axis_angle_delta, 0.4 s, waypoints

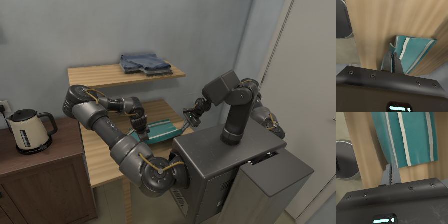R 499 -131 910, 23 38 -90, 97 3 26, 4. L 489 146 911, 26 -24 -94, 96 1 26, 5. Base. Camera -255 422 1623, 73 -41 -54, -45 -89 7

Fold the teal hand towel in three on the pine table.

right position: 3.2 0.0 1.4; rotation: -0.02 -1.00 0.00 7.4; gripper: 0.0
left position: 3.3 0.0 1.4; rotation: -0.05 -1.00 -0.01 6.9; gripper: 0.7
base: 0.0 0.0 0.0
